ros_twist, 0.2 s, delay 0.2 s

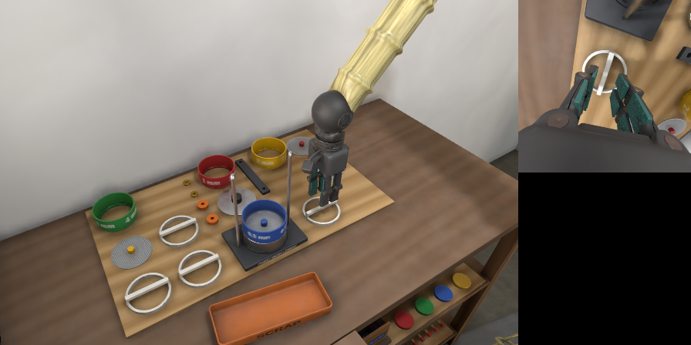R 622 -181 83, 0 0 -100, 85 -53 0, 33. Base. Camera 424 496 748, 37 -66 -65, -88 -47 -3

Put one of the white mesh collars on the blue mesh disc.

twist: {linear: {x: -0.005, y: -0.002, z: -0.033}, angular: {x: 0.00, y: 0.00, z: 0.00}}
gripper: {position: 0.033}
cmd_vel: {linear: {x: 0.000, y: 0.000}, angular: {z: 0.00}}
